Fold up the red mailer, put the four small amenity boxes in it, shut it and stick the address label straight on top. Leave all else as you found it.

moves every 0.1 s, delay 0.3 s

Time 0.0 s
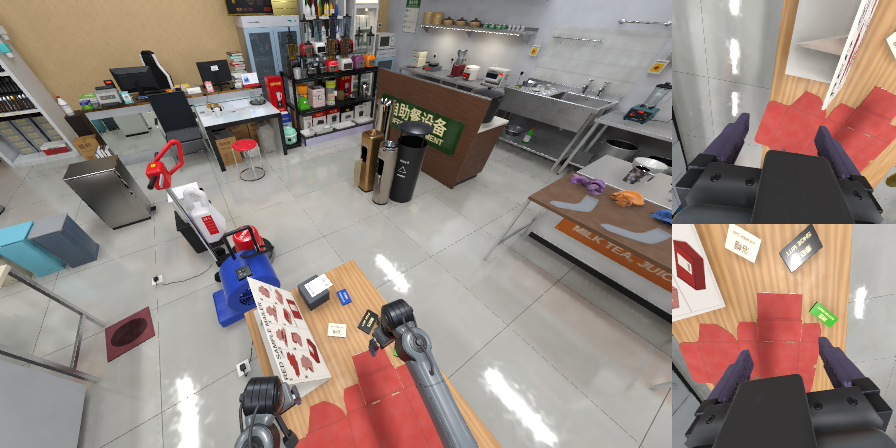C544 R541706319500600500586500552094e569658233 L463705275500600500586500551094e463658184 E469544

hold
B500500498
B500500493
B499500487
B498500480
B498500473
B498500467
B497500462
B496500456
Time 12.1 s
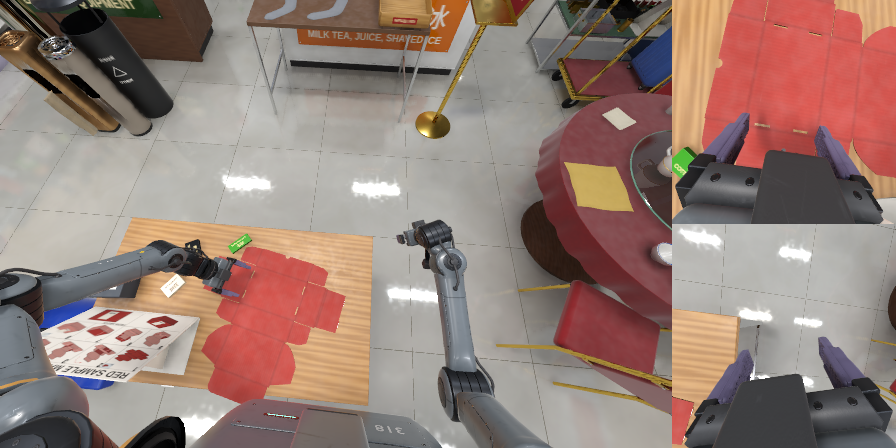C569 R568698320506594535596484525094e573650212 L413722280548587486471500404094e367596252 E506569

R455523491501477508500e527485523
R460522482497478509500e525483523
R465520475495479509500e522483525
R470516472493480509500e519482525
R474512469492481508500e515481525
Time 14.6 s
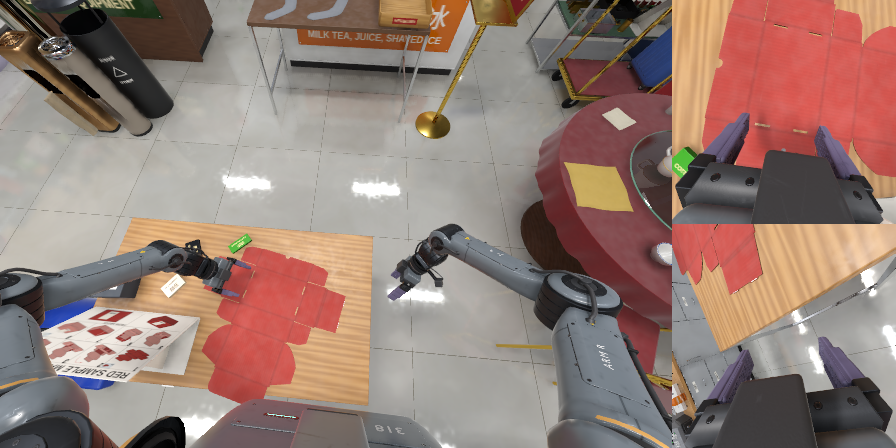C569 R554720275457582461530553579094e609611255 L413722280548587486471500404094e367596252 E506569

L502511499500500500470
L503523498
L505526498
L504525499
L503524499
L503522498
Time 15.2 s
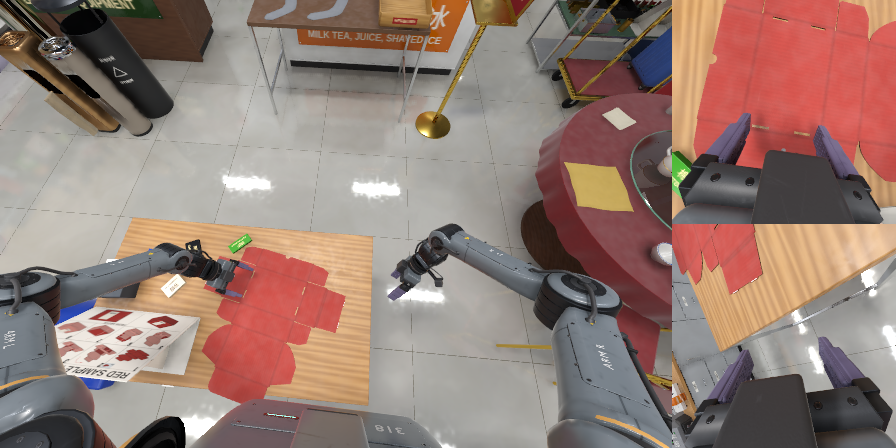C569 R554720275457582461530553579094e609611255 L414729279548587485471500404084e370600254 E506569

L502518499
L500513500
L500506501
L499506501
L497506501
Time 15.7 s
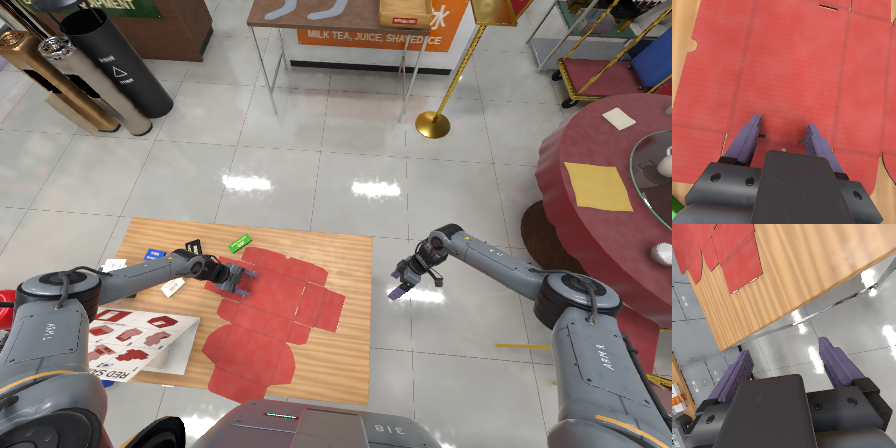C569 R554720275457582461530553579094e609611255 L416740278548586485471500404064e377609256 E506569

L494506502501500501475
R500499500
hold
hold
L497507501501500502500
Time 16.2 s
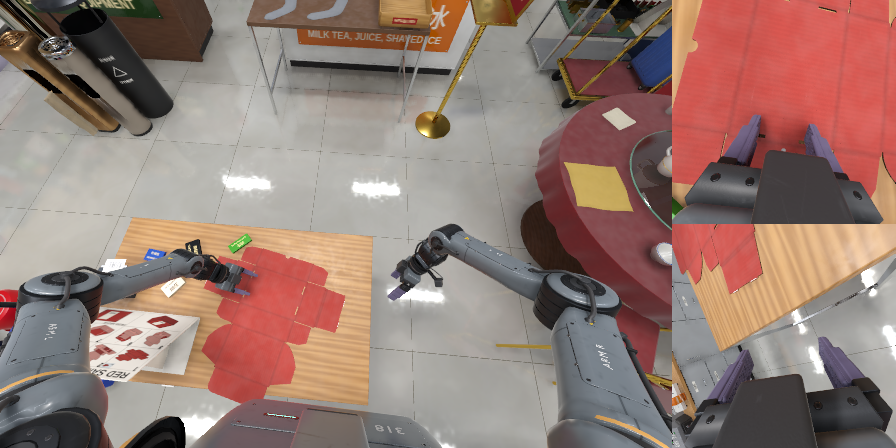C569 R554721274457582461530553579094e608611255 L416740278550586485471500404064e377610256 E506569

hold
hold
hold
L498500499501500502524
L498494499
L499493500
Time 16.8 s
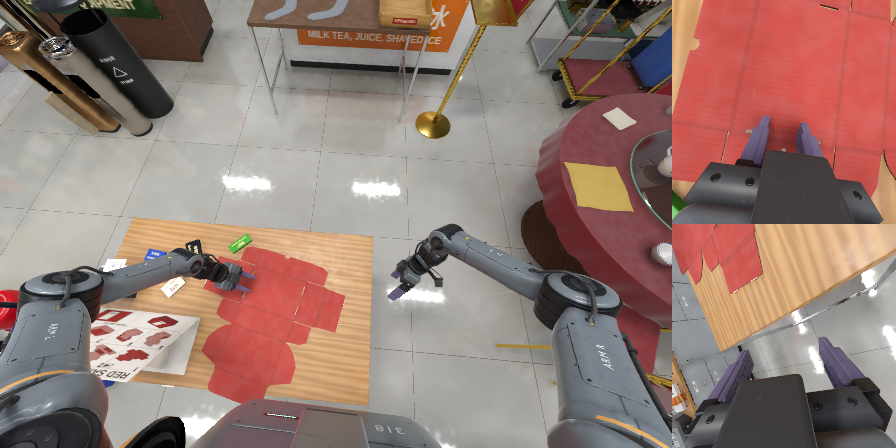C569 R553720274457582461530553579094e609611255 L415740279549586485471500404041e378610256 E506569

L500496501500500500500
hold
hold
hold
hold
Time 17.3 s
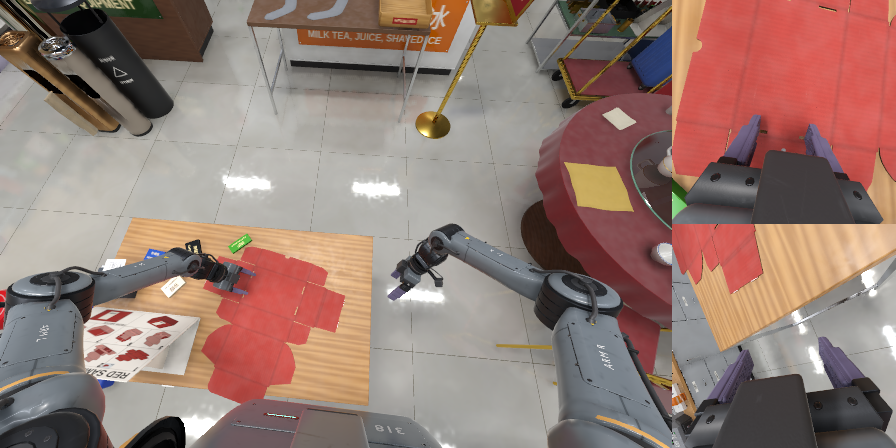C569 R553720275457582461530553579094e609610255 L414738279548587486471500404065e376608255 E506569

L502502499
L504504498
L503507499
L501508500
L500505500
hold
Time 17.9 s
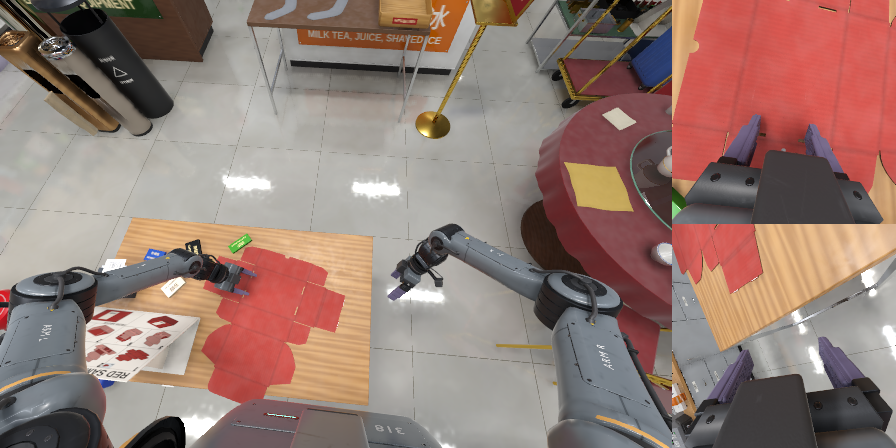C569 R553720274457582461530553579094e609610255 L415739278548587485471500404065e376609256 E506569

L498504501
L495504502500500500475
hold
hold
L496505501
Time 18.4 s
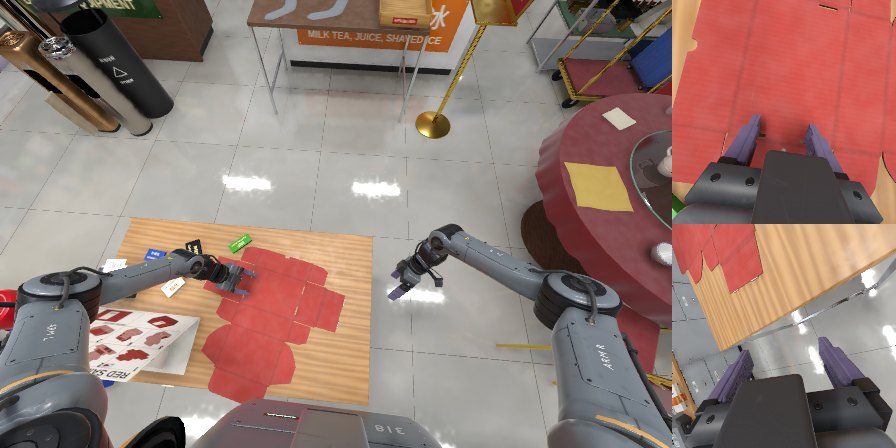C569 R554720274457582461530553579094e609611255 L415740279549586485471500404065e377610256 E506569

hold
hold
hold
hold
hold
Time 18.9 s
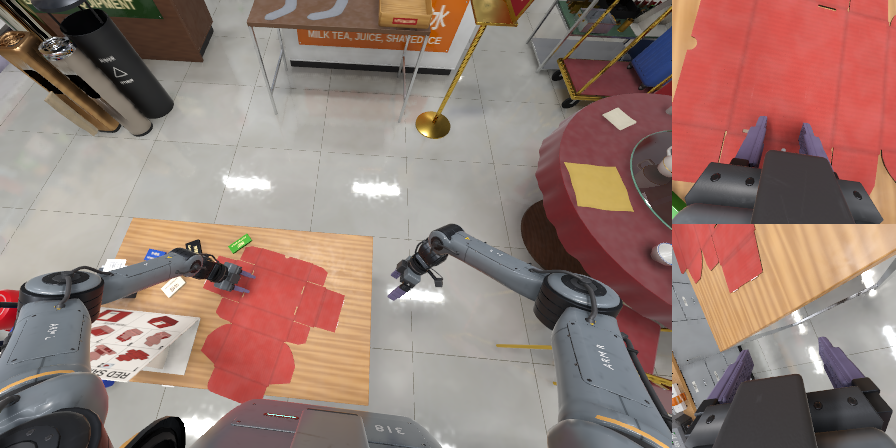C569 R553720275457582461530553579094e609611255 L414740279549586484471499404048e378610256 E506569

hold
L499498498500500501525
L499492498
L500492499
hold
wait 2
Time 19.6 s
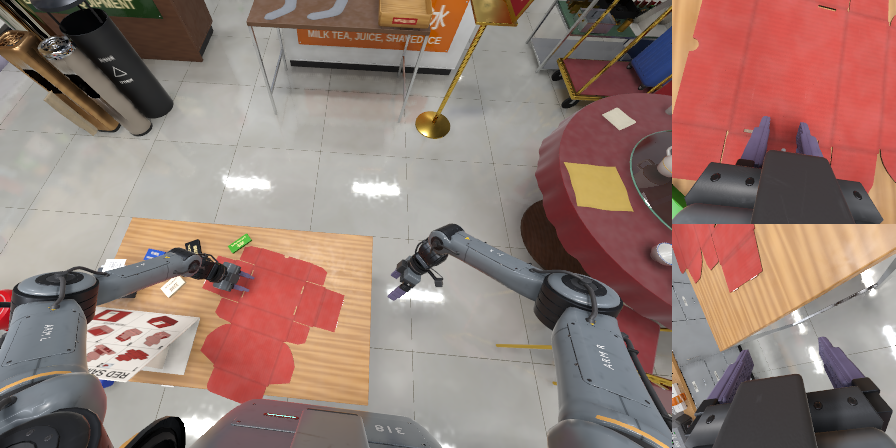C569 R554720274457582461530553579094e609610255 L414738279548586485471500404040e376608256 E506569

hold
hold
L501503500
L503506500
L503508500
L501508500
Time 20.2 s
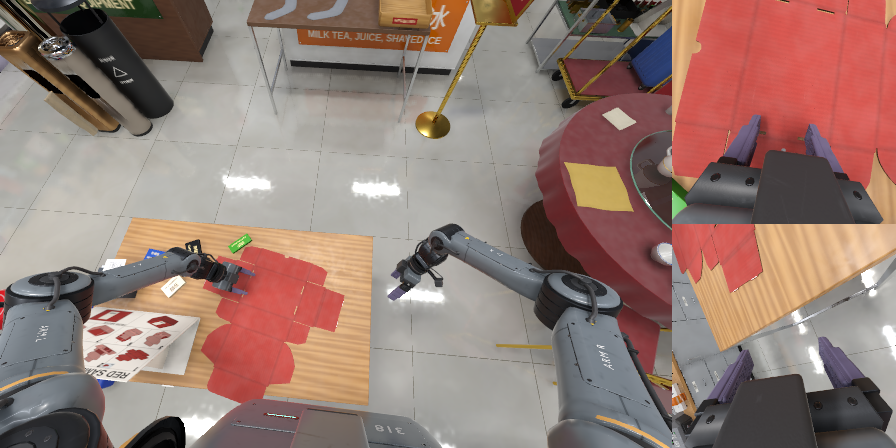C569 R553720274457582461530553579094e609610255 L414738279548586485471500404064e375608255 E506569

hold
L499504500
L497504501
L495504502501500501475
L494504502
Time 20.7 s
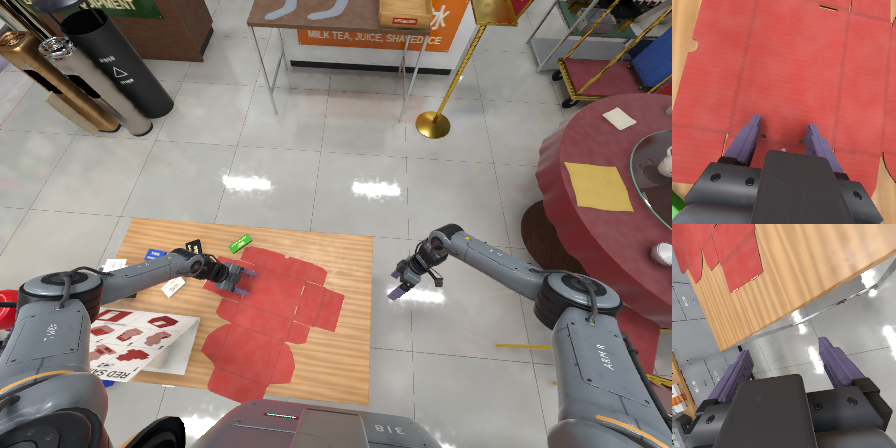C569 R553720274457582461530553579094e609611255 L415740279549586485471500404064e377610256 E506569

hold
hold
hold
L501503500
hold
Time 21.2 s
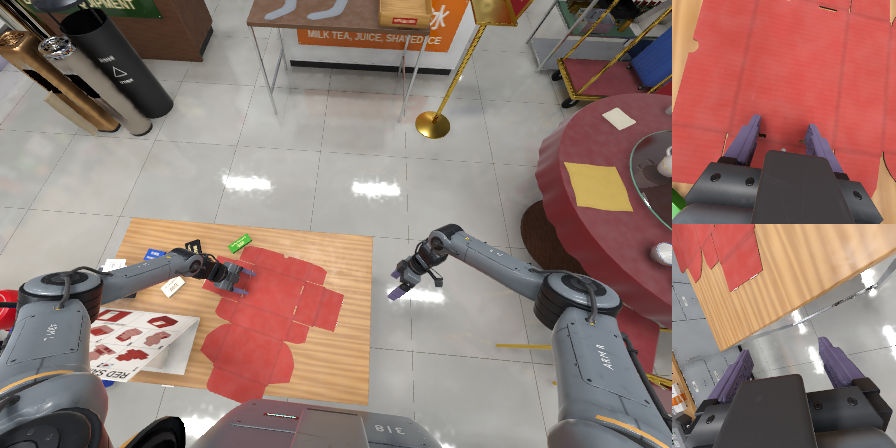C569 R553720274457582461530553579094e609611255 L414740279549586485471500404059e377610256 E506569

hold
L502499500e499497503
L506496498
L521496493
L536498487499501500500
L544499485
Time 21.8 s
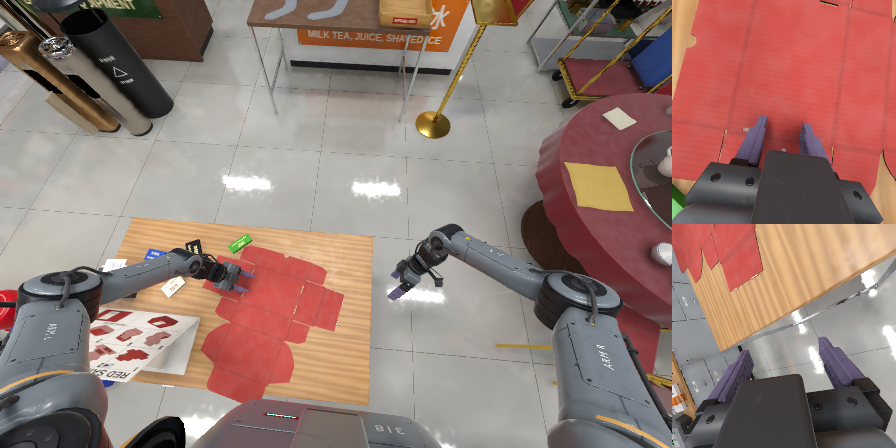C569 R553720274457582461530553579094e609610255 L413740279548587486471500404048e377609256 E506569

L544499486
L543500486500501499500
L543500485500502499500
L545500485e512509506
L544500486500501500500
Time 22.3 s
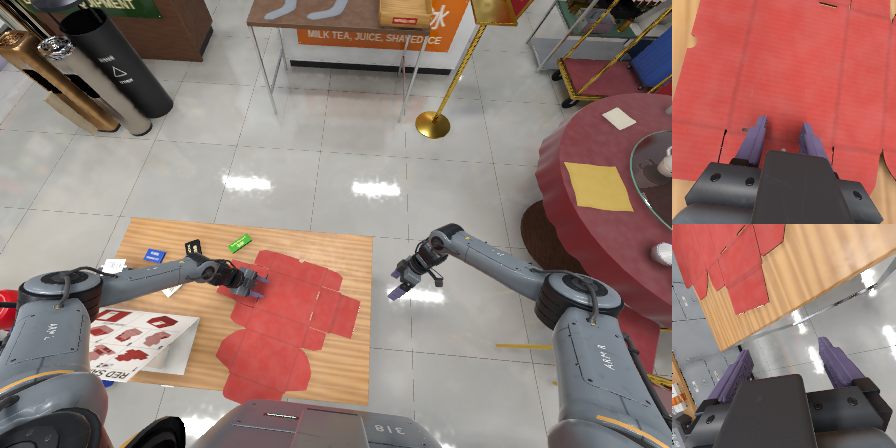C569 R554720275457582461530553579094e609610255 L432739273547587485470500405048e378610256 E506569

L543499486
L543499485500501500500
L544500485500502500500
L544500486
L543500486e523514506
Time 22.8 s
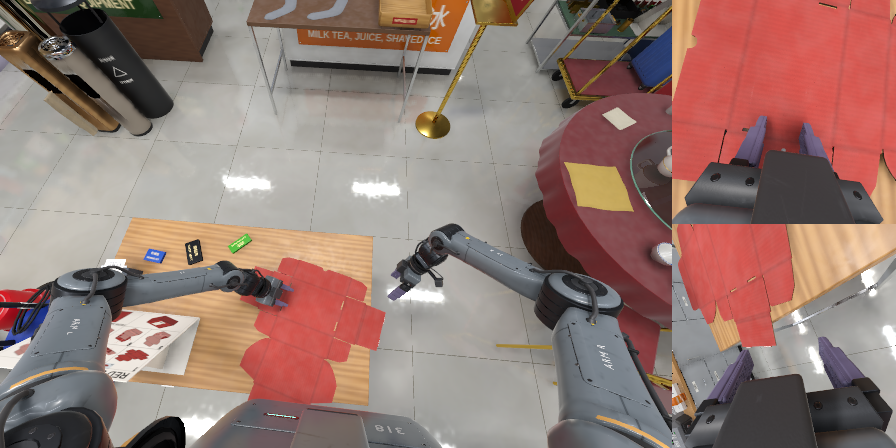C569 R553720275457582461530553579094e609610255 L456739265547587484468500405048e384616258 E506569

L543500485499501499500
L544499485
L541500486500501500500
L524502491
L507504498500500500510
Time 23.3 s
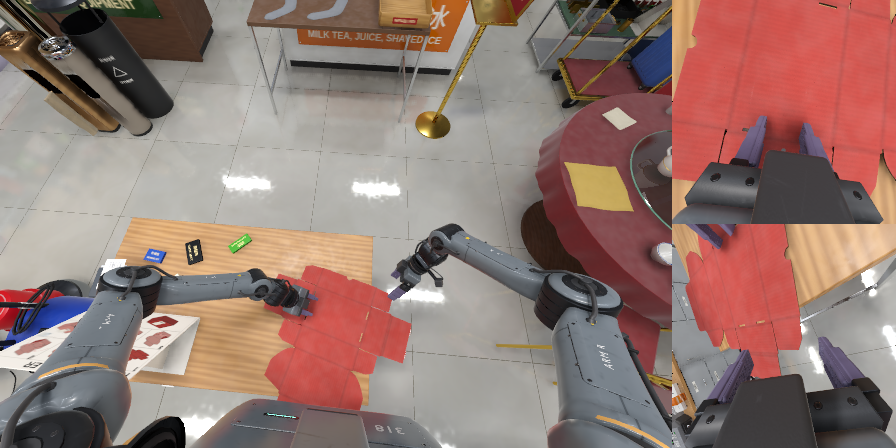C569 R553720274457582461530553579094e609610255 L481739257547586483466500406048e396624261 E506569

hold
hold
hold
hold
hold
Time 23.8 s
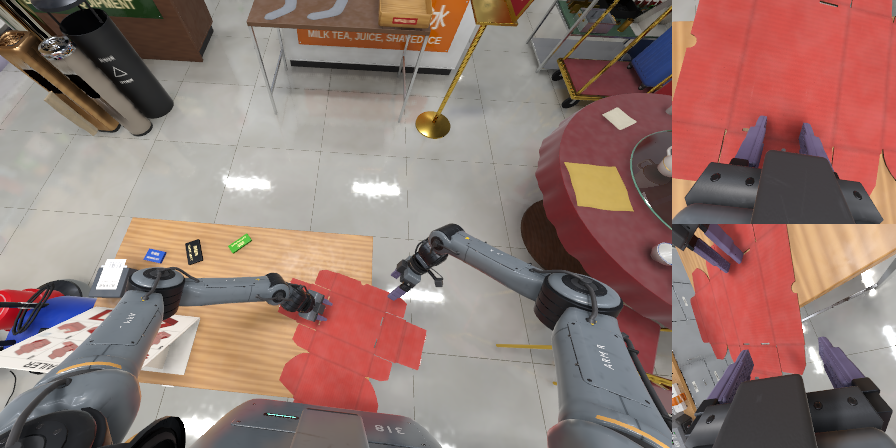C569 R553720274457582461530553579094e609610255 L492740253547586482465500406048e404629261 E506569

hold
L500494500
L502488498500500501489
L512491492501500502500
L525496483501500503500
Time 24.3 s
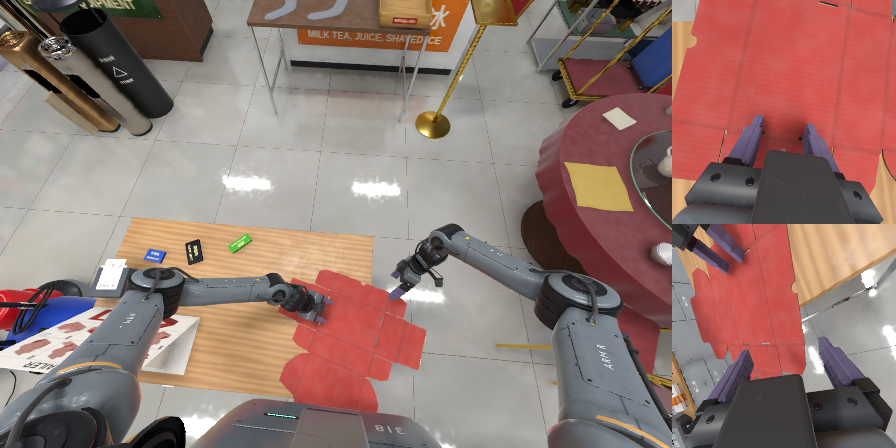C569 R554720274457582461530553579094e609610255 L492740253547586482465500406058e404629261 E506569

L531499478501500503500e523511501
L531499479502500503500
L529499480502500504500
L527499480501500504500
L517499488
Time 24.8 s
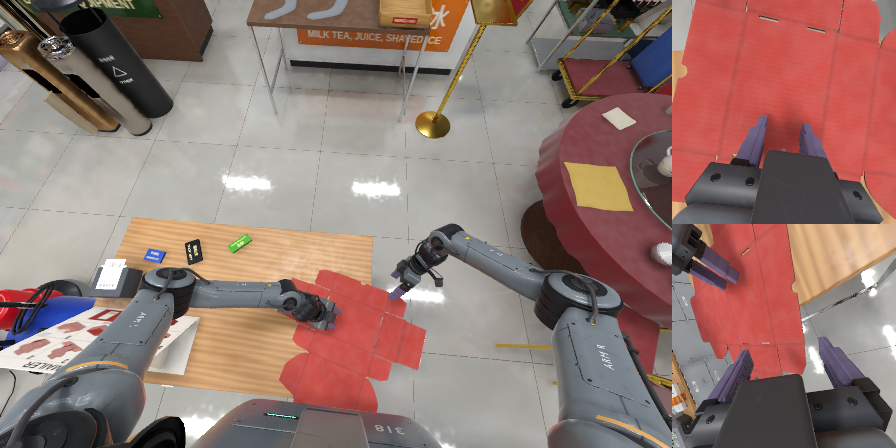C569 R554720274457582461530553579094e609610255 L503736246543589484465500406047e409631262 E506569

L505500496
hold
hold
R491516493 L497505501
R480533487 L494510503
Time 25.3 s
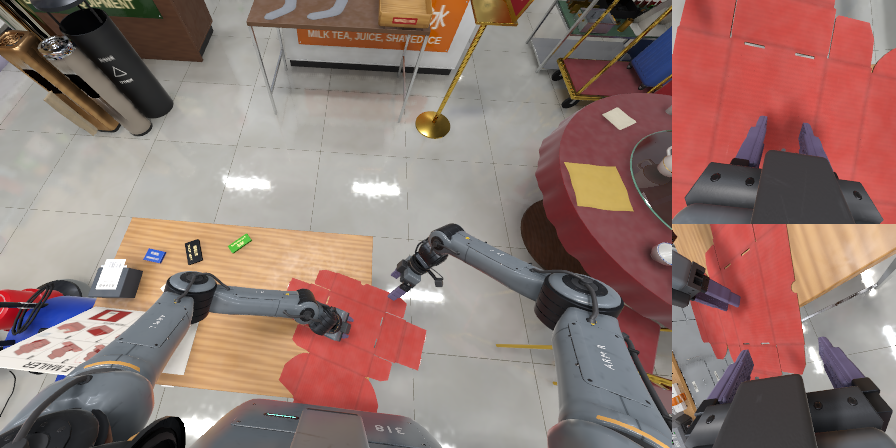C569 R553720275457582461530553579094e609610255 L512736239539591485465500406047e419635260 E506569

R476537484 L494511501
R480534486 L498509500
R484533486 L502505501
R484530485
R489517486 L501503500
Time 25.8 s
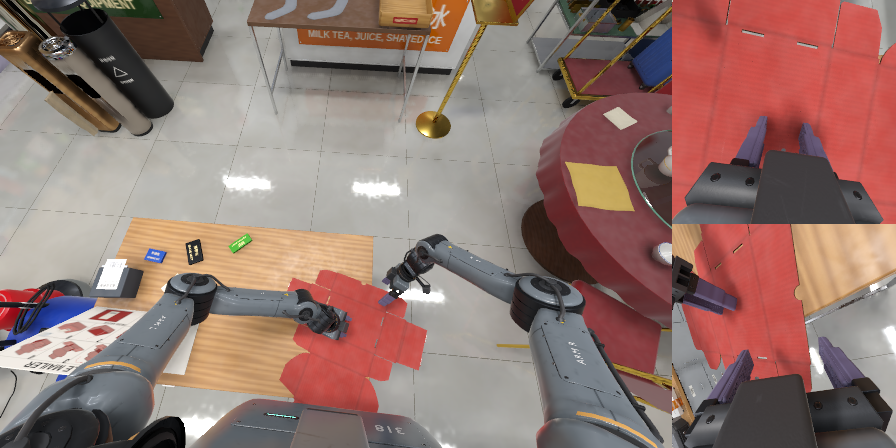C569 R546733269457582461529553579094e602618255 L510740239539591485465500406047e419636259 E506569

R495504489501500499500
R499496493502500498500
R500492497503500498500
R499490496505499499500
R499490496506499498500e518491495
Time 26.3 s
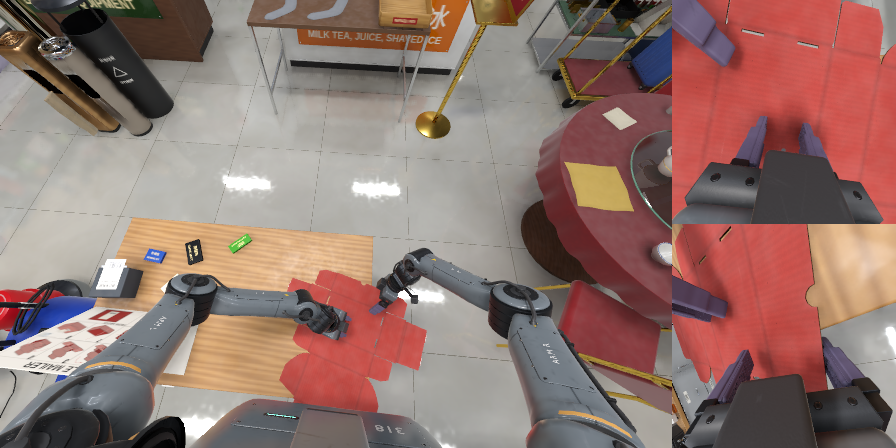C569 R539743262458582462530552580094e594626252 L510740239540591485465500406047e419636259 E506569

R498491494506500498500 L501503501
R497491494505500499500
R496491494501500500500
R496492495498500501500
R496495496498499502500
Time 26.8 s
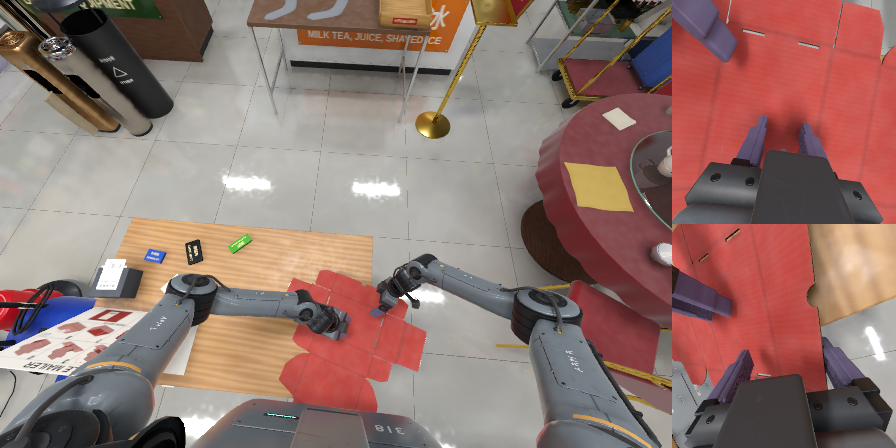C569 R539738261462588471532542585094e603622249 L511740239540591485465500406046e419636259 E506569

hold
R497499497499499501500
R497499497499499501460
R497499497500499501460
R497499497500499501460
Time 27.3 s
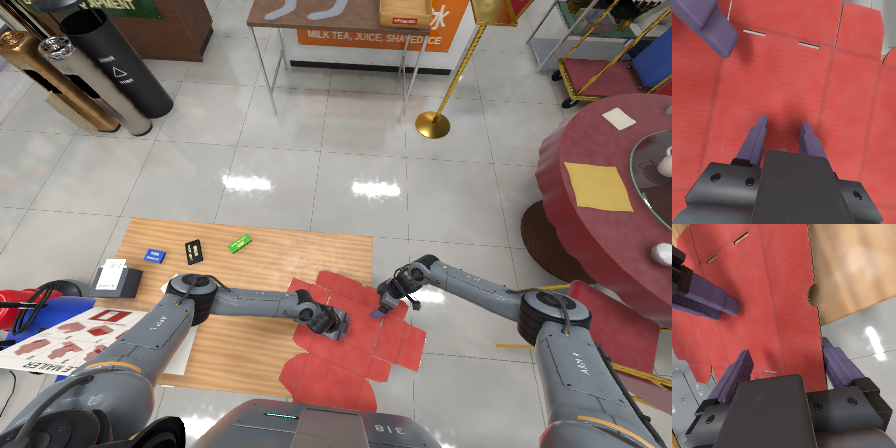C569 R539736260461587470532543584094e605621248 L511740239539591485465500406046e419636259 E506569

hold
R496500496499499501460
R497500496499499500460
R498500496499499500460
R499500497500499500460
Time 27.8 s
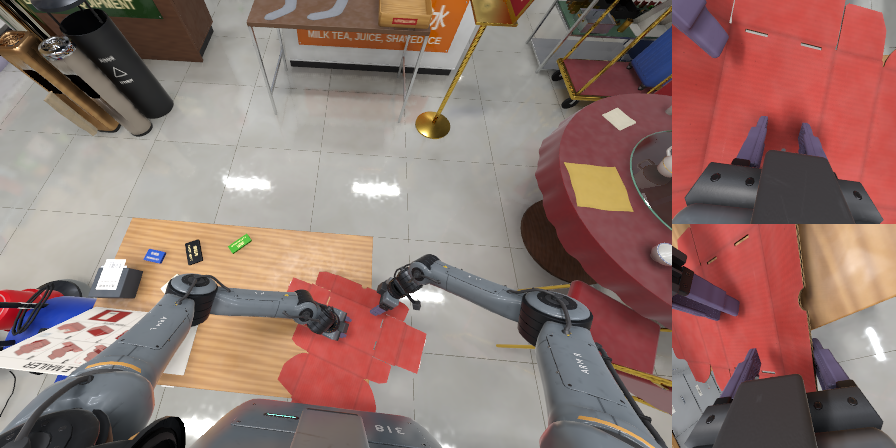C569 R539736260461587470532543584072e606621248 L511740239540591485465500406046e419636259 E506569

R499500497500499500472
hold
hold
hold
R500502500501499500500 L500481502500499500460
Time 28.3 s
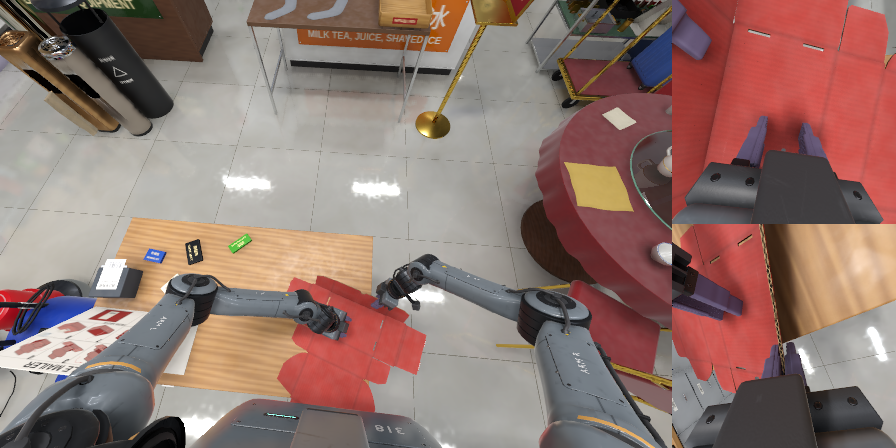C569 R538735259461587469532544584009e605621248 L511740239540591485465500406046e419636259 E506569

R500502500502499500500 L500460502500499500460e485487513
R500501499505500498500 L499460502500500500460
R499500498509501497500 L499469501
R499500498510502497500 L500474501500501500464
R498500498510502497500 L498476504
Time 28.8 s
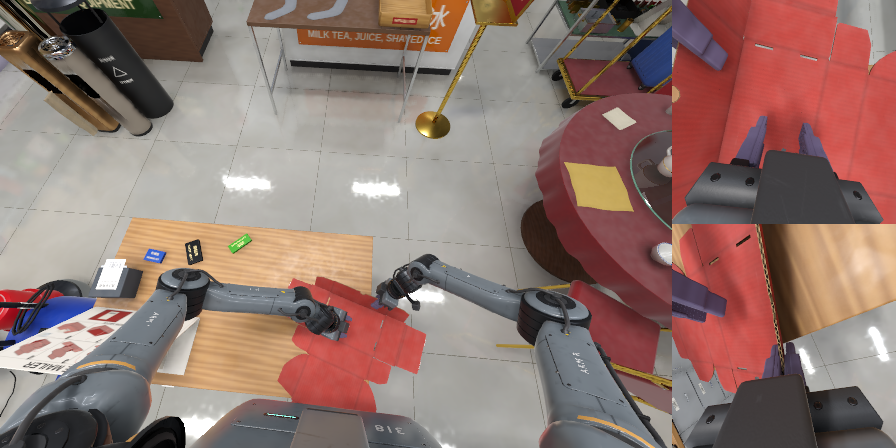C569 R538735259461586469532545584008e605621248 L511731240540591485466500406047e415633261 E506569

R496500498510501496500 L493482509500499500500
R493500498510500496500 L487488515500499499500
R491501498510499497500 L484491518499499499500
R492501498510499497500 L484492519499499499500
R492501498511499497500 L484495520500499499500
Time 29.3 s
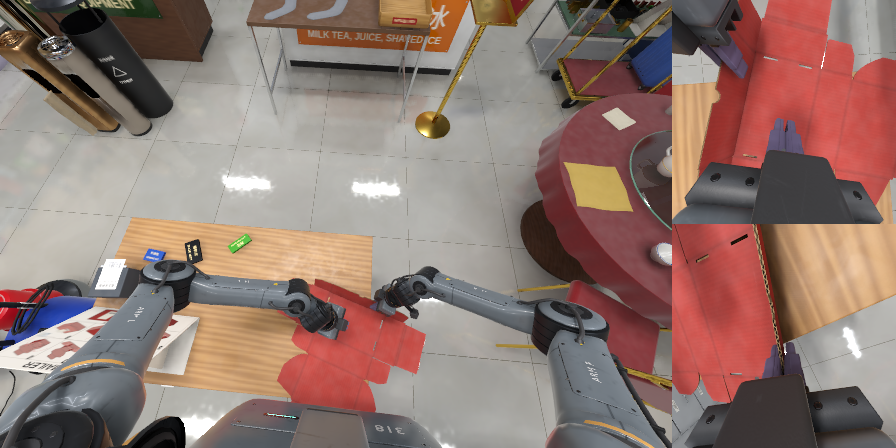C569 R537734258467593485536527589008e610620244 L508716243540590486466500406000e410628265 E506569

R491502498511499498500 L482499520500499499500
R490502497510499498500 L480501520499499499500
R491502497510498498500e498504498 L480501521499498499500e486488502
R490502497510498497500 L480501521500498499500
R490503498510499497500 L480501520500499499500
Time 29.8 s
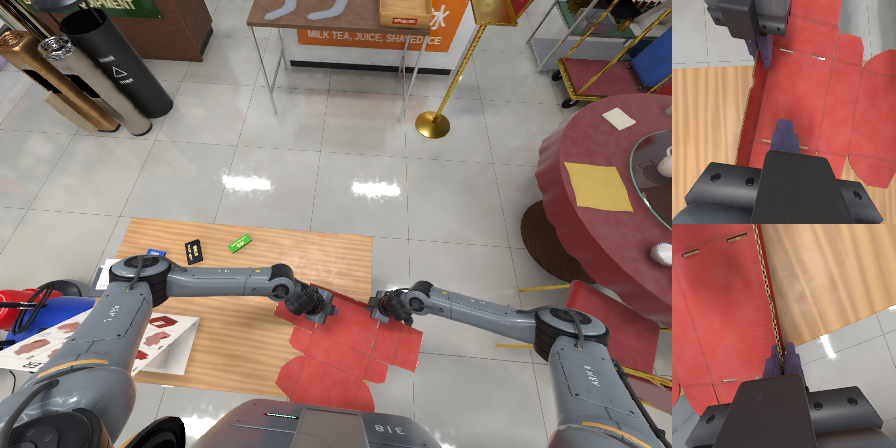C569 R533734257474597501534508594008e611621241 L499714254542590486468500405000e400622267 E506569

R490503497510498497500 L479500519500499499500
R491503497510498497500 L479500519500498499500
R489503497510498498500 L477501519
R489504497509498498500 L477501518499499499500
R489504497509498498500 L477501518499498499500
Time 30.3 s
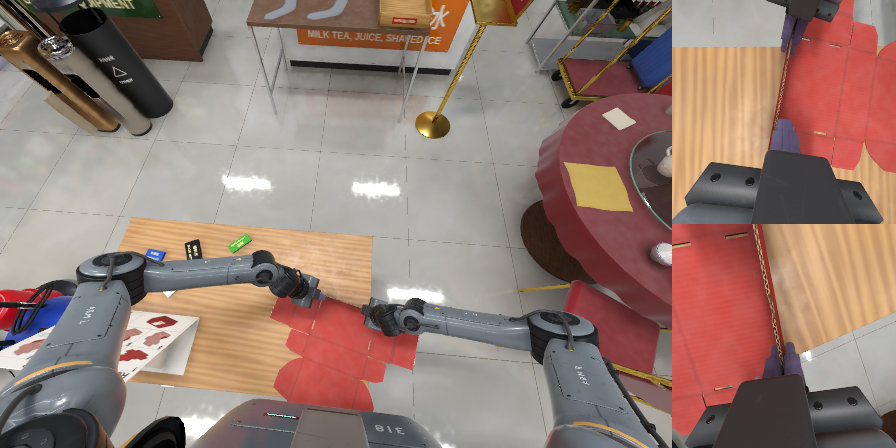C569 R529734255479596518531489595007e610624239 L488714265545589487471500404000e392616266 E506569

R489504497510498498500 L477501518500498499500
R489504497510498498500 L477502517500498499500
R490504497509498498500 L476503517500498499500
R490504498509497498500 L476504517
R489504498510497498500 L478505515500499499500e495493500
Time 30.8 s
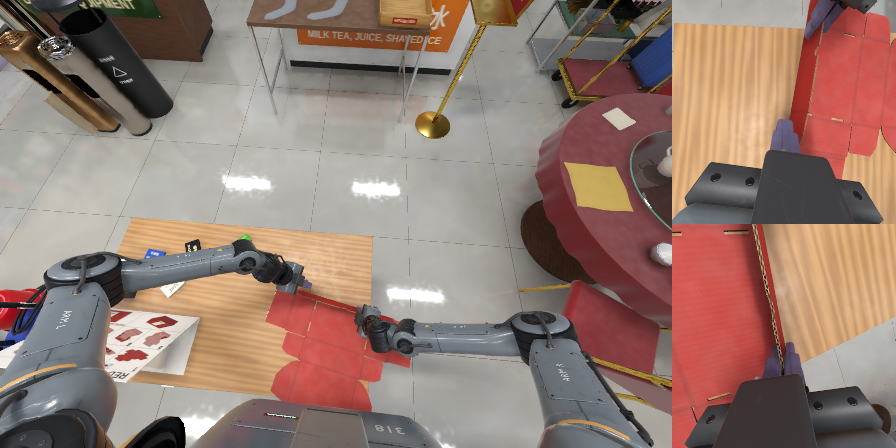C569 R524734254483593532527473592007e605628239 L477714275546588487473500404000e385611264 E506569

R489504498510497498500e478513498 L484513507499498499500
R489504497509498498500e480516491 L490521498500497500500
R491504496509498498500e479516490 L495525493500498500500
R490504497510497498500e477516488 L494523494500498500500
R489505497513497497500e471521480 L492513496500498500500
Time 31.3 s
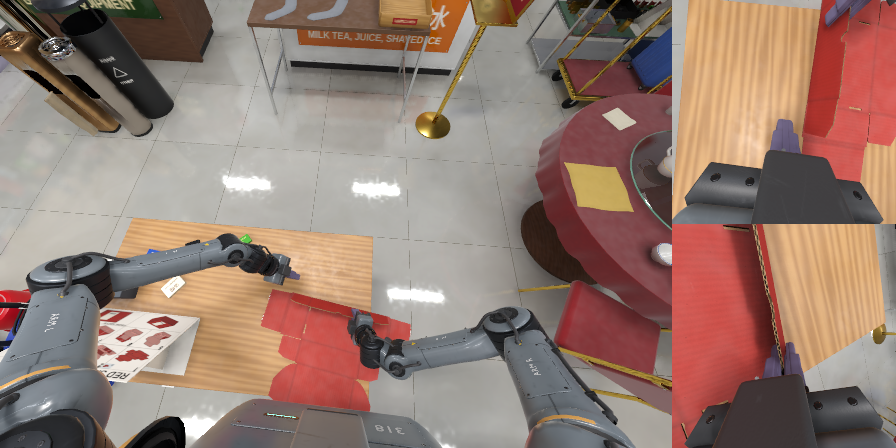C569 R519735253485586548521455587007e595633241 L465718283548587488477500403000e382608263 E506569

R490505496516498497500e468523473 L490504495500498500500
R490504496511498498500e478516478 L490500495500498500500
R491502498502498499500e495506488 L490500496500498500500
R493501502492498501500e517496495 L491500498500498500500
R494500504484498503500e533490497 L492500497500498500500
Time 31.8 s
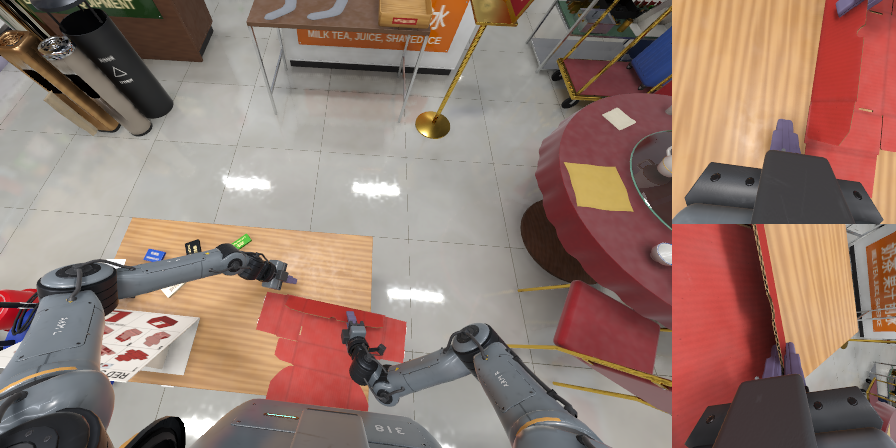C569 R514736251487572568515434574007e582643232 L460727280549587490481500402000e382612260 E506569

R494499504481498503500e535488499 L493500496500498500500
R492499505481497503500 L491500496
R494499505481497504500 L493500497500499500500
R498500504480498504500 L497500499
R501501504480499503500
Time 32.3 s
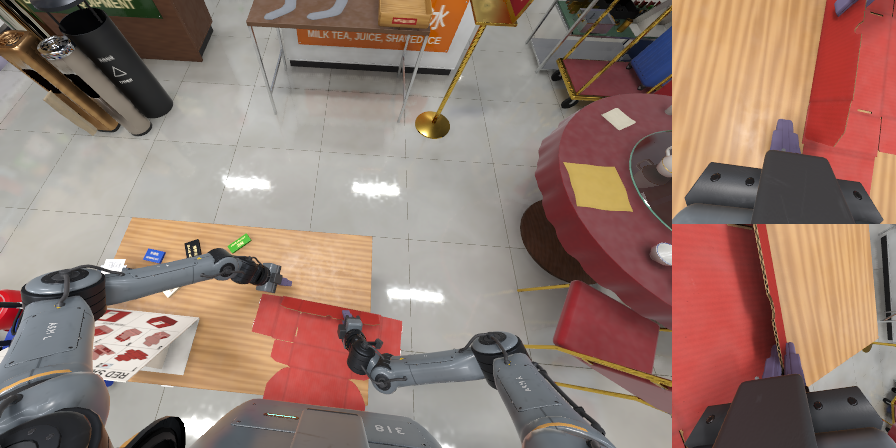C569 R510735252483585550515452586008e590641228 L456727278549587492484500401000e379610257 E506569

R501501504481499503500
R501502504481499503500
R501503503480499503500 L500500499
R501503503480500503500e483503515
R501504503481500503500
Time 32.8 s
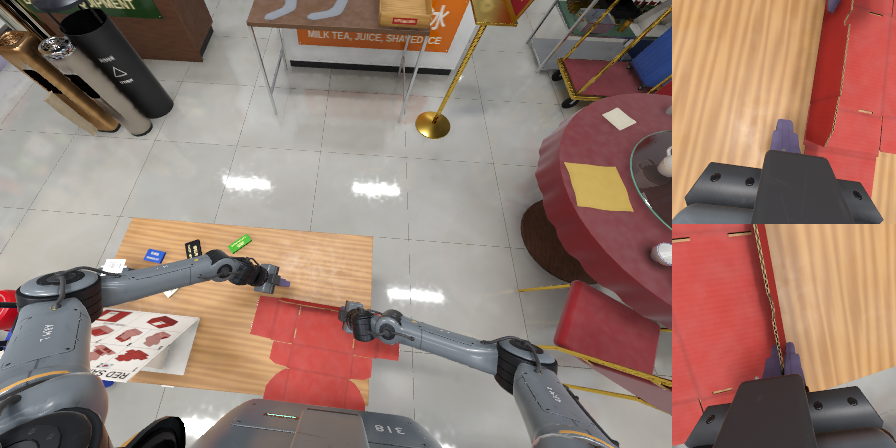C569 R509734255476596517515486598007e599638225 L455727277550587492485500401000e378610256 E506569

R501505503481500502500
R501505502480499502500
R501505501480499502500
R501505500482500502500e474495527
R501504498489500501500
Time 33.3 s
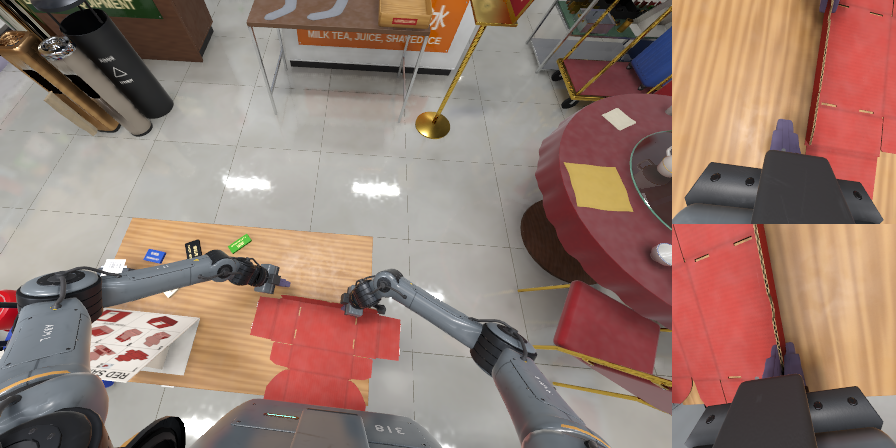C569 R509734258470594482515524596007e590640232 L455727277550587492485500401000e378610256 E506569

hold
hold
hold
hold
R501503498 L506510499
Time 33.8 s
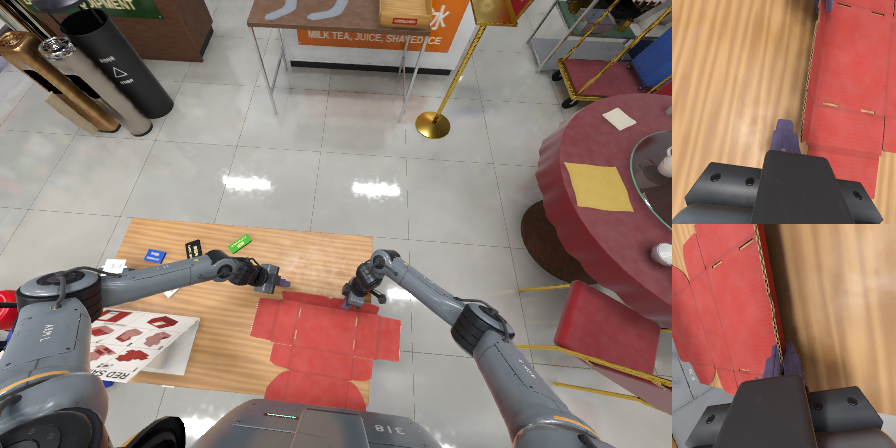C569 R510735259467587463513543589007e580638242 L455727277549587492485500401000e378610256 E506569

R502503499 L510518496
L497510483
L481498470
L491489463
L513486462
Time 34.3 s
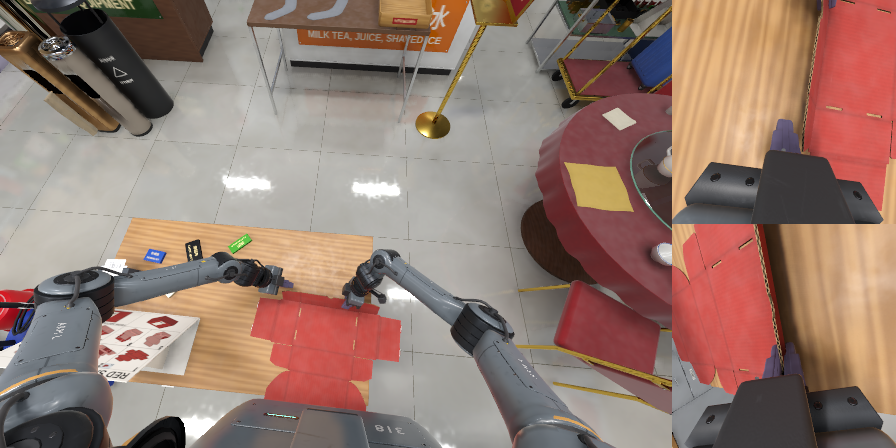C569 R510735259468587462513544589007e580638242 L457732276550586492485500401000e381613257 E506569

R501502499500501500500 L524490470
L525496478
L524499482e508508503
L525500485
L530505500
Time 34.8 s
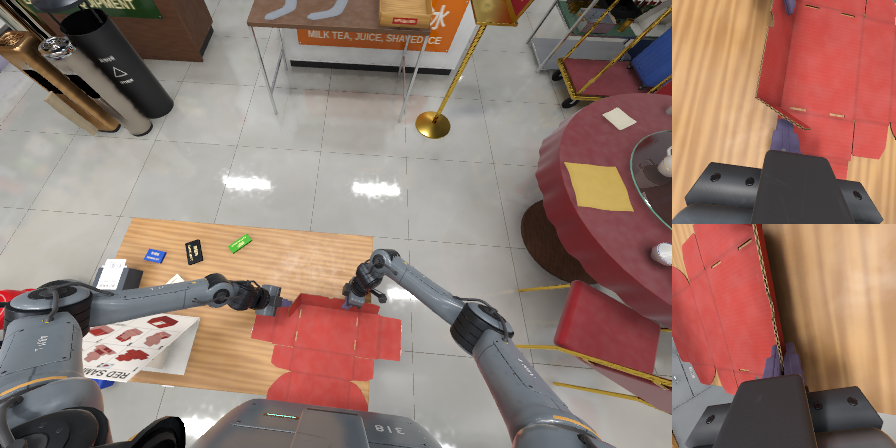C569 R510735258468587462513544589007e580638243 L458727259549587493485500401000e374611249 E506569

L534508510
L523506510
L504502502
R500501499500500502500 L479499494
R500499499501500504500 L461497489
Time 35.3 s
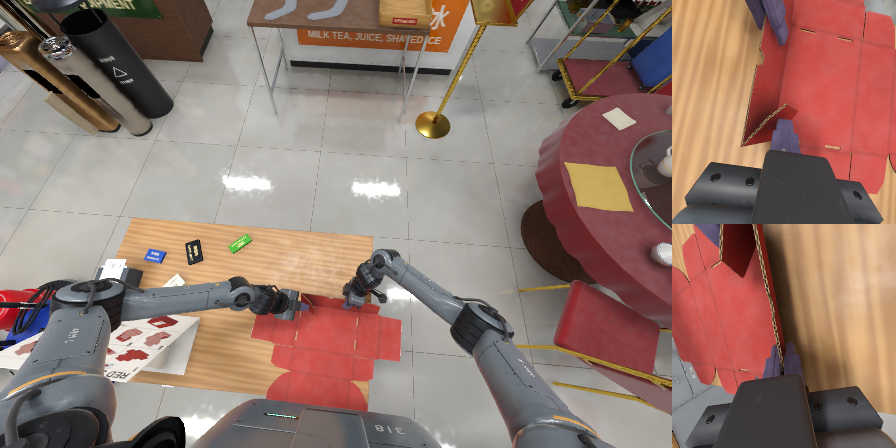C569 R510735259468587462513544589007e580638243 L475729257550587492485500401000e382618253 E506569

R500497499501500506500 L454497486
R501496499501500507500 L457497483
R502496500501500507500 L462499476
R502497500502500506500 L467500469e482485483
L471501463e485487484
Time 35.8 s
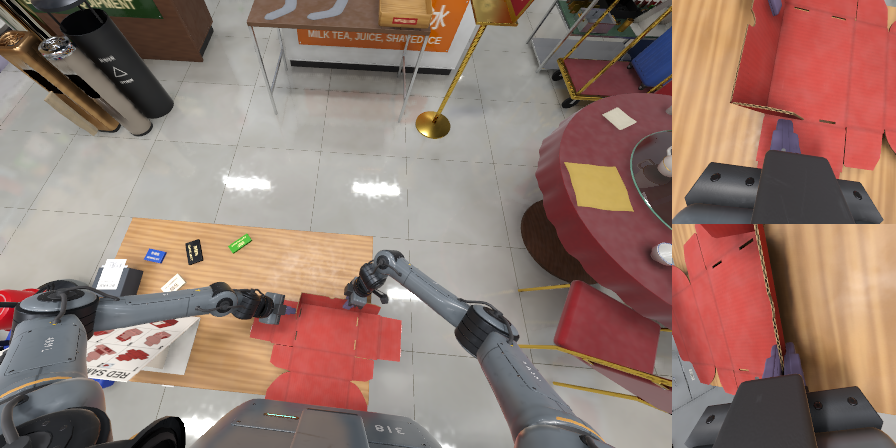C569 R511734258463585462511544589007e582638241 L459728252549587492485500401000e375613248 E506569

R500500500501500503500 L474502461
L475503460
L476505461
L482516466
L493527470
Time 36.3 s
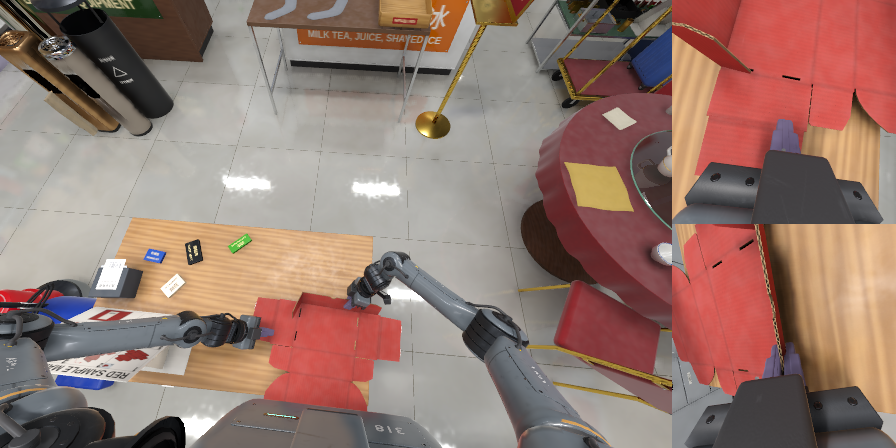C569 R512732258458583464508543590007e586638239 L442728233549587492485500401000e365605238 E506569

L513525479
L526515486500500501500
R500501500500500501500 L522494494501500506500
L512475499502500509500
L517467500501500506500e494489504
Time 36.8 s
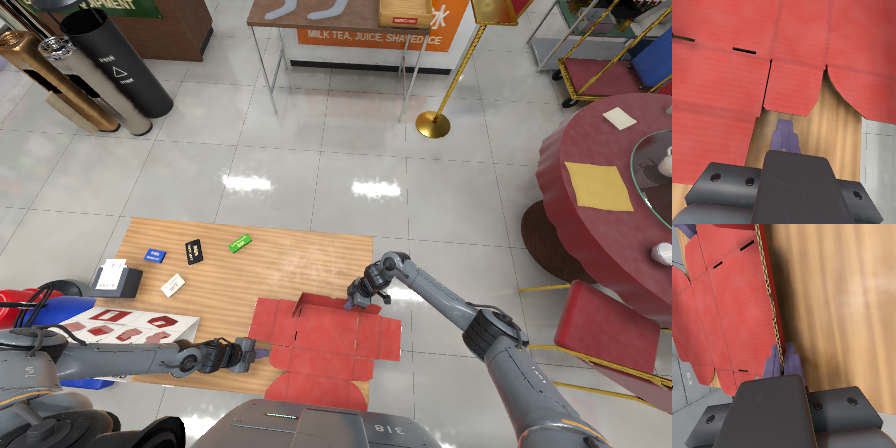C569 R511732258458583464508543590007e586638239 L440738217550586492485500401000e367611232 E506569

L531468497e500497506
L543481495
L545496493
L539506494
L529511496
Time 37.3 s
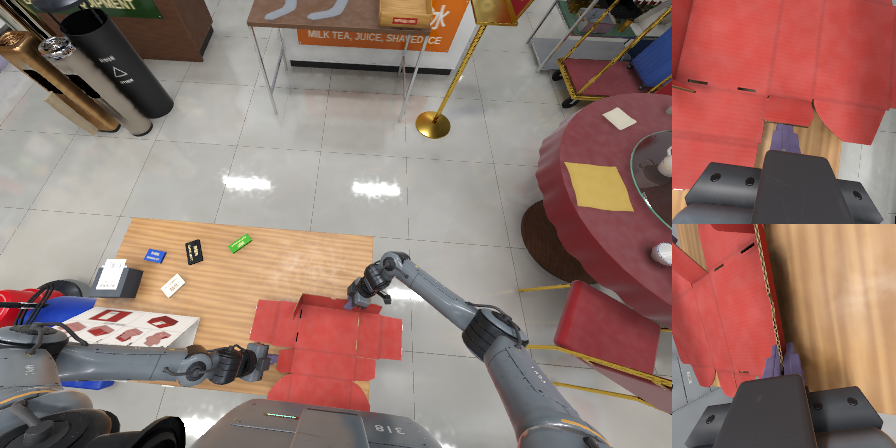C569 R512733258458583463508544590007e586638239 L453725215541591493485500401000e367610233 E506569

L525512497
L523511497
L514507497
hold
hold
